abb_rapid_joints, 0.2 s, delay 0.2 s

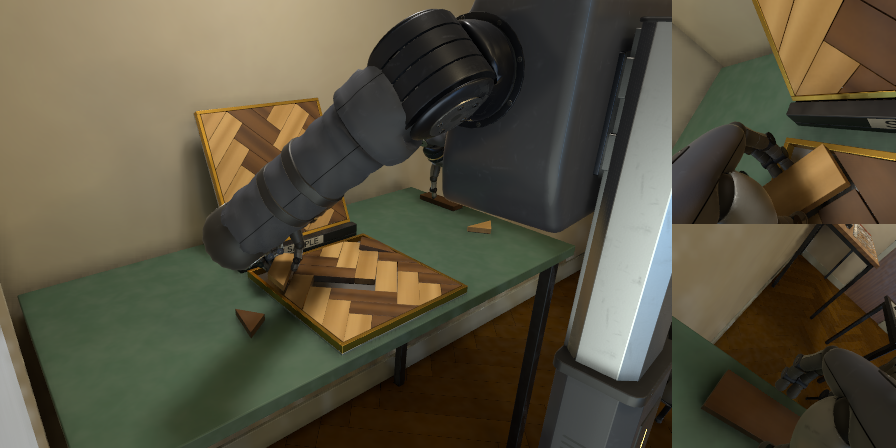R joints 44 41 -43 52 20 -84 100, 570 -551 839, 0 1 -100, -8 -100 -1, 51, tips 15 13 124, 24 80 125, 6 80 125, -10 40 66, -21 39 59. L joints 44 23 -75 97 12 -101 105, 505 110 847, 0 0 -100, -77 -64 0, 39, tips 15 -19 124, 23 -73 125, 7 -74 125, -10 -43 56, -22 -41 51. Torso joints 779. Base. Camera -254 657 1339, 67 -63 -39, -68 -73 1
T_ROB_R: MoveAbsJ [44.1,40.9,-42.9,51.9,19.7,-84.1,100.1], vmax, fine, tool0;
T_ROB_R: g_MoveTo 51.4;
T_ROB_R: Set_thumb [15.2,13.5,124.4];
T_ROB_R: Set_index [23.7,79.7,125.4];
T_ROB_R: Set_middle [6.4,80.1,125.5];
T_ROB_R: Set_ring [-10.0,40.1,66.0];
T_ROB_R: Set_little [-21.4,39.1,59.4];
T_ROB_L: MoveAbsJ [43.7,23.1,-74.7,97.4,12.4,-100.9,105.0], vmax, fine, tool0;
T_ROB_L: g_MoveTo 39.2;
T_ROB_L: Set_thumb [14.6,-19.3,124.1];
T_ROB_L: Set_index [23.4,-73.4,125.1];
T_ROB_L: Set_middle [6.5,-73.6,125.3];
T_ROB_L: Set_ring [-10.0,-43.2,55.8];
T_ROB_L: Set_little [-21.7,-41.4,51.1];
Set_torso [778.8];
Set_base [0.0,0.0,0.0];

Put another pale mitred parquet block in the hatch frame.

T_ROB_R: MoveAbsJ [43.9,40.9,-43.0,52.1,19.5,-84.1,100.2], vmax, fine, tool0;
T_ROB_R: g_MoveTo 51.6;
T_ROB_R: Set_thumb [15.4,13.5,124.4];
T_ROB_R: Set_index [23.7,79.8,125.4];
T_ROB_R: Set_middle [6.3,79.8,125.5];
T_ROB_R: Set_ring [-10.0,40.2,65.8];
T_ROB_R: Set_little [-21.0,39.1,59.6];
T_ROB_L: MoveAbsJ [43.5,22.9,-74.8,96.7,12.2,-100.6,104.8], vmax, fine, tool0;
T_ROB_L: g_MoveTo 24.5;
T_ROB_L: Set_thumb [15.6,-34.0,121.2];
T_ROB_L: Set_index [22.7,-66.2,124.0];
T_ROB_L: Set_middle [6.3,-66.7,123.7];
T_ROB_L: Set_ring [-10.3,-42.6,56.0];
T_ROB_L: Set_little [-21.0,-40.6,51.9];
Set_base [0.1,0.0,0.0];
